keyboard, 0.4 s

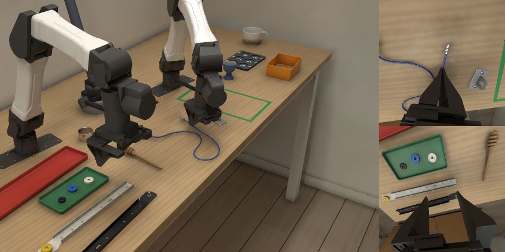R -180 644 950, 5 100 -1, 59 -2 81, 66. L 21 735 1277, -7 99 9, 80 0 60, 2. Camera 756, 1 51 86, 100 -2 0

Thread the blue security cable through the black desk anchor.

R> d28 f7 w62 k1 q17 l3 x7 L> a47 r16 w23 i1 e13 l3 x2
